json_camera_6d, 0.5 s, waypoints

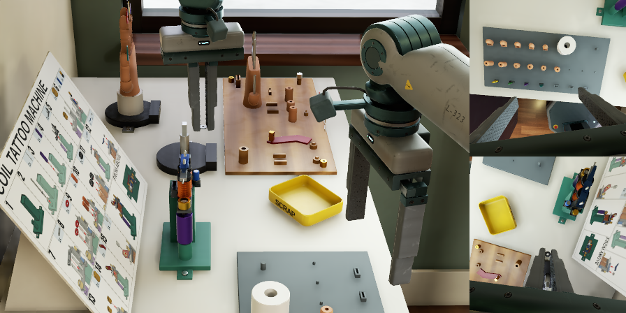R -53 -59 1320, -1 86 50, -98 9 -16, 12. L 180 107 993, -1 86 50, -26 -49 83, 128. Base. Camera 767, 1 -86 -50
{"right": {"position": [-0.053, -0.059, 1.320], "rotation": [0.180, 0.496, -0.849, -0.984, 0.085, -0.158], "gripper": 0.012}, "left": {"position": [0.180, 0.107, 0.993], "rotation": [-0.967, 0.120, -0.226, -0.256, -0.488, 0.835], "gripper": 0.128}, "base": [0.000, 0.000, 0.000]}

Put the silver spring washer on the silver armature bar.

{"right": {"position": [-0.078, -0.035, 1.217], "rotation": [0.027, 0.506, -0.862, -0.999, -0.002, -0.032], "gripper": 0.009}, "left": {"position": [0.180, 0.107, 0.993], "rotation": [-0.967, 0.120, -0.226, -0.256, -0.489, 0.834], "gripper": 0.128}, "base": [0.000, 0.000, 0.000]}
